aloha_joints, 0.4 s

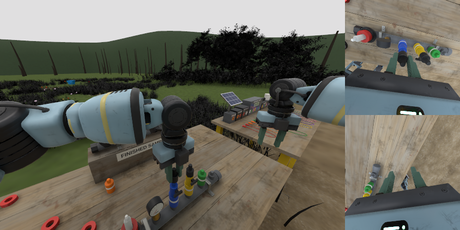R joints 144 44 -108 67 -74 97 -140, 602 -381 229, 0 -1 -100, -32 -95 1, 45. L joints 137 12 -94 89 108 -90 112, 480 -5 195, 0 -1 -100, 57 -82 0, 25. Torso joints 379. Base. Camera 217 0 500, 93 0 -37, 0 -100 0
[2.398, 0.202, -1.634, 1.561, 1.885, -1.571, 1.953, 0.23, 2.516, 0.763, -1.885, 1.162, -1.293, 1.700, -2.449, 0.41, 0.379, 0.000, 0.000, 0.000]

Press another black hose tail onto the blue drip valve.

[2.382, 0.207, -1.643, 1.569, 1.870, -1.558, 1.951, 0.00, 2.515, 0.762, -1.884, 1.161, -1.293, 1.700, -2.449, 0.41, 0.379, 0.000, 0.000, 0.000]
